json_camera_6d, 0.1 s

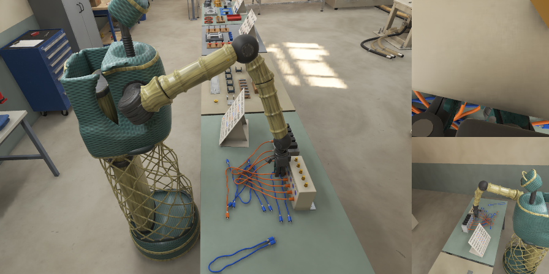R 401 194 1410, 12 76 64, 1 65 -76, 14. Base. Camera 1141, -5 -76 -65
{"arm": {"position": [0.401, 0.194, 1.410], "rotation": [0.993, -0.092, -0.072, 0.005, 0.648, -0.762], "gripper": 0.014}, "base": [0.000, 0.000, 0.000]}

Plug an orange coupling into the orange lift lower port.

{"arm": {"position": [0.401, 0.194, 1.410], "rotation": [0.993, -0.093, -0.074, 0.003, 0.647, -0.763], "gripper": 0.029}, "base": [0.000, 0.000, 0.000]}
